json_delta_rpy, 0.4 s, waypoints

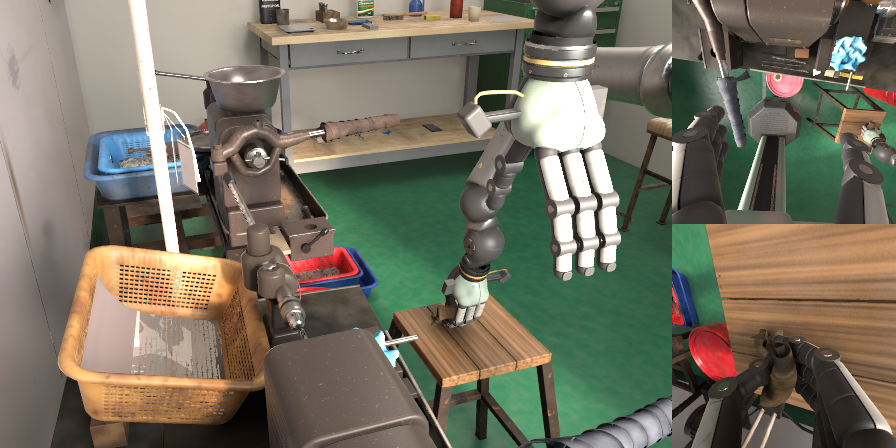R 252 -592 584, 2 -33 -95, -7 94 -33, 1, tips 0 -14 144, 23 -3 145, 0 5 148, -23 1 145. L 481 -64 1081, 0 0 -100, 0 -100 0, 126, tips 0 76 145, 23 -74 147, 0 -74 147, -23 -74 147. Camera 832 394 1342, -27 -86 -43, -95 31 -2

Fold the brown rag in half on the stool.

{"right": {"position": {"x": 0.1, "y": 9.5, "z": -3.5}, "rotation": {"roll": 15.3, "pitch": 0.8, "yaw": 0.3}, "grip": 0.00, "thumb": {"thumb_x": 0.0, "thumb_y": 5.8, "thumb_z": -2.2}, "index": {"index_x": 0.0, "index_y": -0.8, "index_z": -0.4}, "middle": {"middle_x": 0.0, "middle_y": -6.0, "middle_z": -2.3}, "ring": {"ring_x": 0.0, "ring_y": -1.2, "ring_z": -0.6}}, "left": {"position": {"x": 0.3, "y": 0.2, "z": -0.2}}}
